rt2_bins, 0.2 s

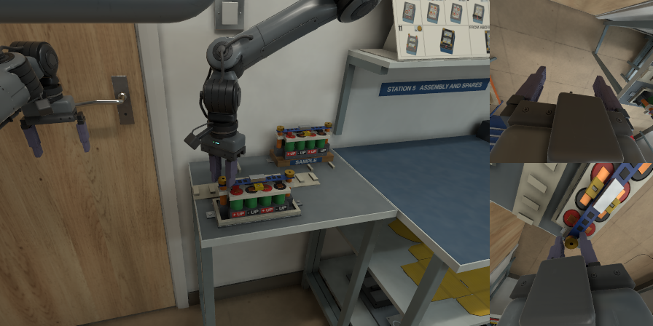R 275 -220 113, 0 0 -100, -75 -66 0, 32. L 418 146 174, 0 0 -100, 0 -100 0, 94. Base. Camera -325 -77 507, 83 -27 -49, -30 -95 2

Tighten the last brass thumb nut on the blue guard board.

0 128 128 128 128 128 128 247 128 128 128 128 128 128 0 128 128 128
